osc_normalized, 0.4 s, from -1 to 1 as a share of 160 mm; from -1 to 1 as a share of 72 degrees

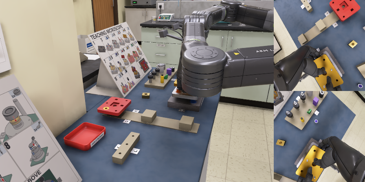R 435 -46 98, 7 62 -78, -1 -78 -62, 36, tips 15 22 124, 21 72 126, 4 73 125, -12 72 121, -27 75 109. L 435 40 98, 7 -61 -79, 1 -79 61, 36, tips 15 -21 124, 21 -72 125, 4 -73 126, -12 -73 122, -27 -75 109. Base. Camera 265 906 439, 36 -84 -40, -92 -38 -2

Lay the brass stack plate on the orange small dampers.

[-0.001, 0.001, -0.048, 0.000, 0.000, 0.000, 0.31, 0.000, 0.000, 0.000, 0.005, -0.007, -0.003, 0.000, 0.000, 0.000, 0.000, 0.000, 0.000, 0.000, 0.000, 0.000, 0.006, 0.003, -0.048, 0.000, 0.000, 0.000, 0.30, 0.000, 0.000, 0.000, 0.000, 0.000, 0.000, 0.000, 0.000, 0.000, 0.000, 0.000, 0.000, 0.000, 0.000, 0.000, 0.000, 0.000, 0.000]
